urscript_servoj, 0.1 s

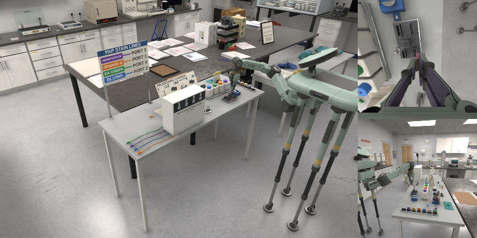R joints 32 111 -71 93 110 -104 -18, 698 161 1030, 7 1 -100, -100 7 -6, 5. Torso joints 600. Base. Camera -598 1728 2023, 66 -50 -55, -61 -79 -1
servoj([0.5591, 1.9399, -1.2371, 1.6276, 1.9177, -1.8221, -0.3216])
rq_move(243)
set_torso([0.600])
set_base([0.000, 0.000, 0.0000])

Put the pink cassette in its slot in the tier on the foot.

servoj([0.4709, 1.9055, -1.2945, 1.5458, 1.9095, -1.8313, -0.4384])
rq_move(255)
set_base([0.000, 0.000, -0.0001])
